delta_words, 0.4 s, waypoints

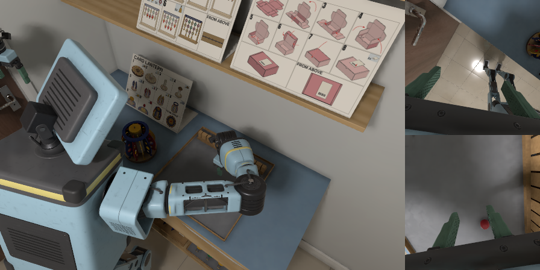R 97 1061 702, 0 100 1, 59 0 81, 49. L -747 694 889, -1 100 0, 97 1 -26, 110. Base. Camera 1157, 0 76 65, 100 0 0

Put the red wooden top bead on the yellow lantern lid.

R right 72 down 41 near 31 tipaway 0 L right 0 B500500500
